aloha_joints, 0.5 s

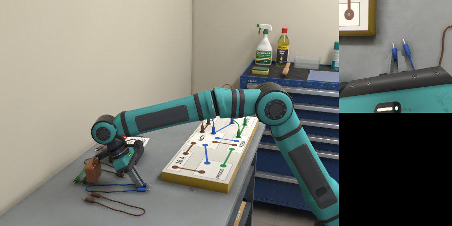R joints 2 25 79 4 105 8, 792 -13 16, -48 9 -88, 18 98 0, 12. Base. Camera 721 1123 703, -3 -93 -35, -100 4 -1
[0.039, 0.433, 1.373, 0.071, 1.831, 0.139, 0.11, 0.000, 0.000, 0.000]

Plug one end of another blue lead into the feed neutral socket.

[0.032, 0.406, 1.335, 0.065, 1.875, 0.151, 0.00, 0.000, 0.000, 0.000]
